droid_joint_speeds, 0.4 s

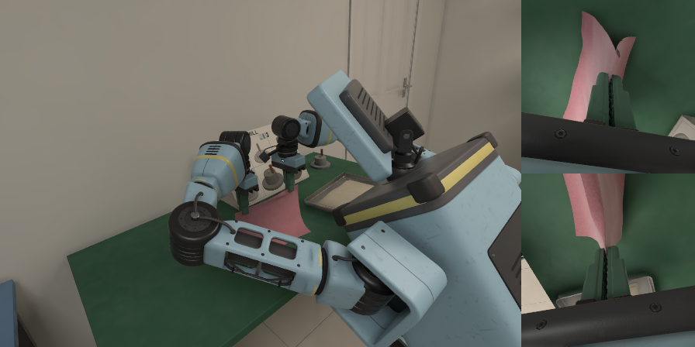R joints 144 4 -81 76 105 -104 -15, 509 36 955, -1 0 -100, 100 1 -1, 2. L joints 149 45 -89 100 109 -104 -32, 510 229 956, 0 0 -100, 100 0 0, 2. Torso joints 246. Base. Camera -125 642 1395, 73 -56 -40, -64 -76 -9

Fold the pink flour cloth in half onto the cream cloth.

[0.16, 0.15, 0.05, -0.29, -0.07, -0.17, -0.50, 0.97, 0.15, -0.48, 0.04, -0.54, -0.03, -0.09, 0.03, 0.97, 0.002, 0.000, 0.000, 0.000]
